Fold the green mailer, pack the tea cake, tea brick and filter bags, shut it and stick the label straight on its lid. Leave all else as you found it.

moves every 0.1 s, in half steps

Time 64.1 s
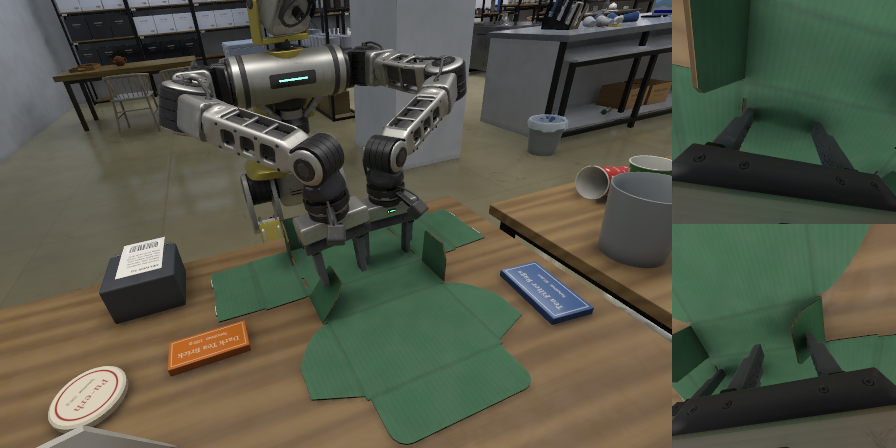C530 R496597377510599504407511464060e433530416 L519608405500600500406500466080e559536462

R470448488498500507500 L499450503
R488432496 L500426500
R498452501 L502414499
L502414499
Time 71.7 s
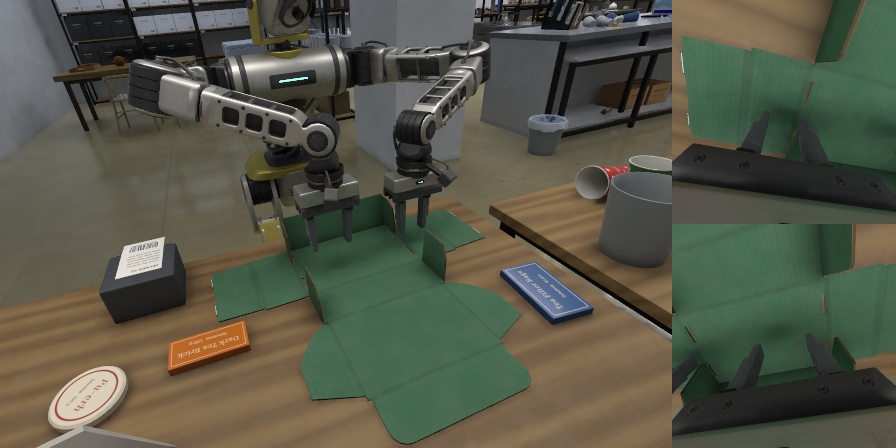C530 R491594401500600500407500463060e423520415 L535603418499600499407499463040e576531477

R483420477513500506500 L501492425509500501500
R470438456523500509500 L497498424506500500500
R462460446528500511500 L505500428505500502500
R462476446528500513500 L518502435505500502500
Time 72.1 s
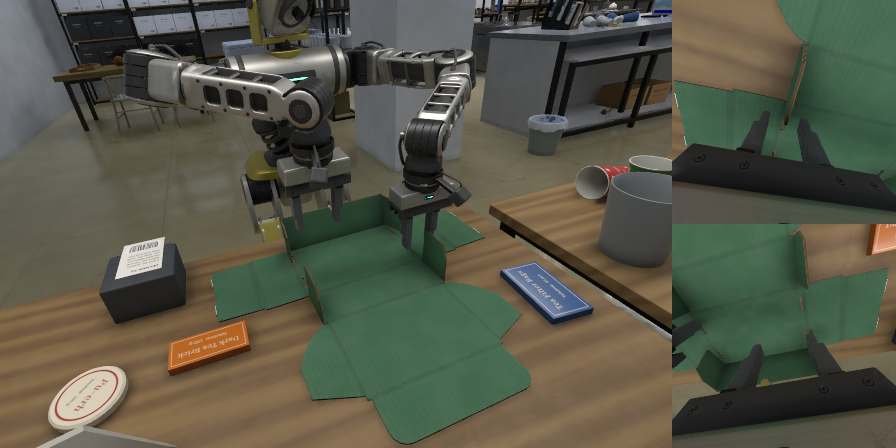C530 R486580393495599514407500464060e424517416 L535602402498600505407500464040e563533465

R468486454526500512500 L524502446505500502500
R476492466520500507500 L519502454505500502500
R487496482510500505500 L514500463504500500500
L512502474
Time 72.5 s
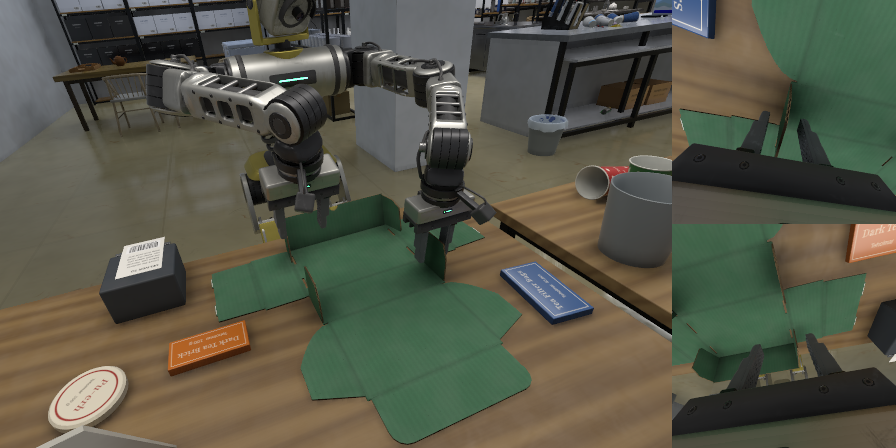C530 R481578386489595529407501464060e431522416 L539602392496599510407500464040e550537458

R499500498 L508502486500498500500
hold
L499500498500500500500
hold
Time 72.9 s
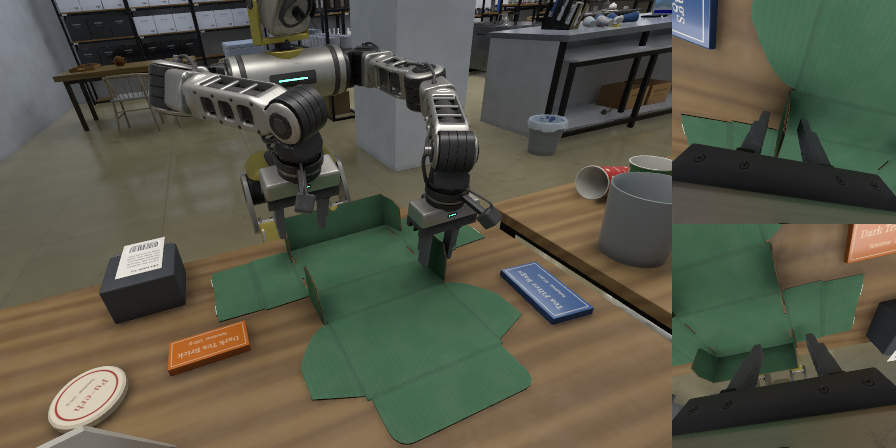C530 R480578386489595529407500464060e431522416 L540602391496599510407500463040e546538456

L500500500
R500500500500500500480 L503500501500500500460
L502500499
hold
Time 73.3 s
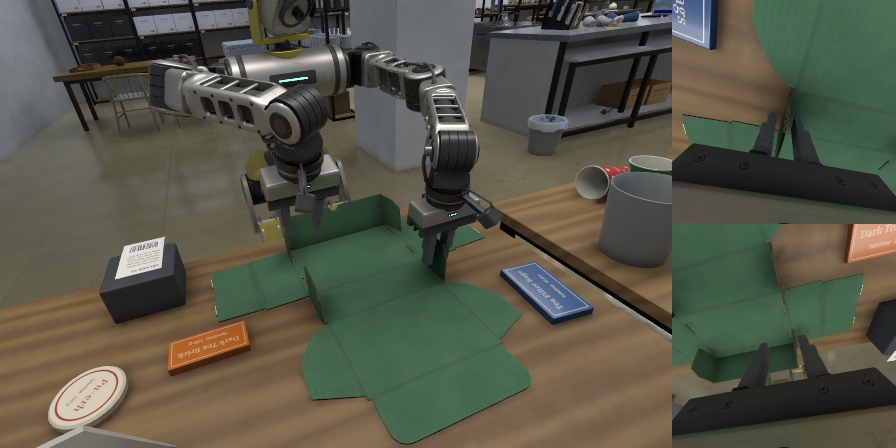C530 R480578386489595529407500463040e431522416 L540602391496599510407500464007e546538456

hold
hold
hold
L500500500497500499500
L501498502492500497500
